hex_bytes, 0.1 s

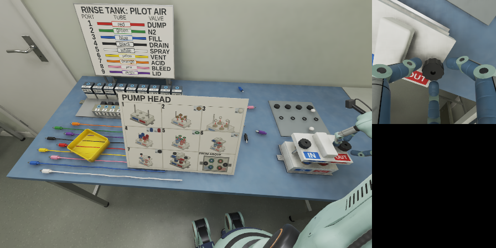R 554 473 268, 0 100 0, 99 0 -13, 43, tips 0 -30 146, 26 15 147, -26 15 147. Base. Head -10 53. Camera 610, 0 80 60, 100 0 0

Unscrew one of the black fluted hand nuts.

800800800800800800C59800800800800800800800800800800800800800800
